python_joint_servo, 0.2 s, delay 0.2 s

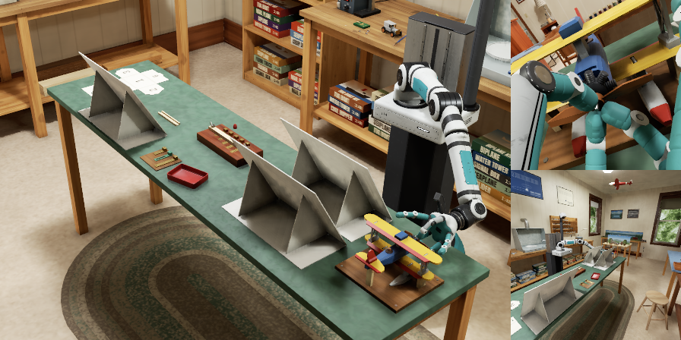R joints -50 76 49 -108 66 -60, 755 504 83, 98 -18 0, -2 -16 -99, 8, tips 0 -11 133, 89 -29 145, 8 10 133, -7 10 133, -90 -29 145. Torso joints 592. Base. Camera 2315 1342 1395, -60 -59 -53, -70 71 0
arm.servo_j([-0.880, 1.326, 0.860, -1.887, 1.160, -1.042])
arm.gripper.move(0.008)
arm.move_thumb(0.000, -0.011, 0.133)
arm.move_index(0.089, -0.029, 0.145)
arm.move_middle(0.008, 0.010, 0.133)
arm.move_ring(-0.007, 0.010, 0.133)
arm.move_little(-0.090, -0.029, 0.145)
torso.move(0.592)
base.move(0.000, 0.000, 0.000)

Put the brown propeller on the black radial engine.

arm.servo_j([-0.877, 1.334, 0.846, -1.887, 1.155, -1.047])
arm.gripper.move(0.000)
arm.move_thumb(0.000, -0.007, 0.130)
arm.move_middle(0.004, 0.006, 0.130)
arm.move_ring(-0.003, 0.006, 0.129)
arm.move_little(-0.089, -0.029, 0.145)
